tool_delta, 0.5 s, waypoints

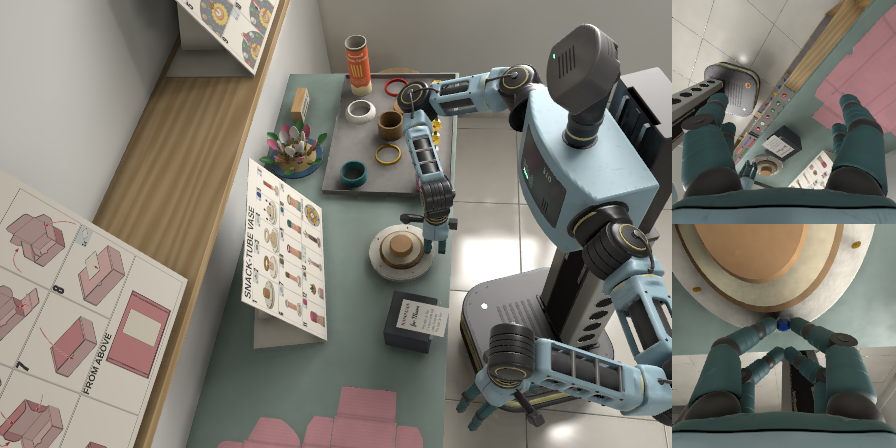R 87 1325 831, 0 100 0, 19 0 98, 12, tips 19 -15 131, 19 14 131, -19 7 130, -19 -6 130. L 148 1065 332, 0 100 0, -89 0 -46, 112, tips 19 66 131, 19 -66 131, -19 -66 131, -19 66 131. Base. Camera 1362, -11 81 57, 99 14 0

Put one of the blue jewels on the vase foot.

R500500500500500500511t500495500i500505500m500505500r500495500 L499500500499500501500 B500500500
